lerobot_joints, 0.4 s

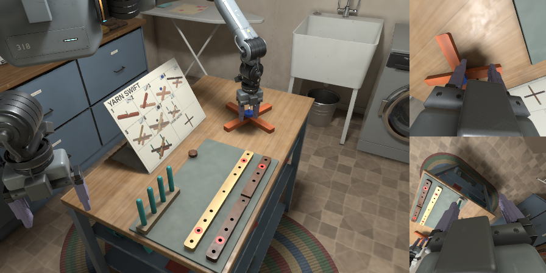R joints 83 -15 6 10 -64 -98 78, 659 -10 330, 0 0 -100, 0 -100 0, 94. L joints 75 105 -117 95 -49 0 75, 180 652 78, 0 0 -100, -8 -100 0, 52. Torso joints 786. Base. Camera 1119 132 789, -75 26 -61, 35 94 -3
{"right_j1.pos": 83.1, "right_j2.pos": -15.4, "right_j3.pos": 5.7, "right_j4.pos": 10.5, "right_j5.pos": -63.9, "right_j6.pos": -98.4, "right_j7.pos": 78.3, "right_grip.pos": 100, "left_j1.pos": 75.1, "left_j2.pos": 105.0, "left_j3.pos": -116.6, "left_j4.pos": 95.3, "left_j5.pos": -49.0, "left_j6.pos": 0.3, "left_j7.pos": 75.1, "left_grip.pos": 55, "t1.pos": 786.0, "forward.pos": 0.0, "left.pos": 0.0, "turn_left.pos": 0.0}

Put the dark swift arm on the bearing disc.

{"right_j1.pos": 83.1, "right_j2.pos": -15.4, "right_j3.pos": 5.7, "right_j4.pos": 10.5, "right_j5.pos": -64.0, "right_j6.pos": -98.4, "right_j7.pos": 78.3, "right_grip.pos": 100, "left_j1.pos": 74.8, "left_j2.pos": 93.8, "left_j3.pos": -111.7, "left_j4.pos": 96.3, "left_j5.pos": -53.5, "left_j6.pos": -2.8, "left_j7.pos": 75.5, "left_grip.pos": 55, "t1.pos": 786.1, "forward.pos": -0.1, "left.pos": 0.0, "turn_left.pos": 0.0}
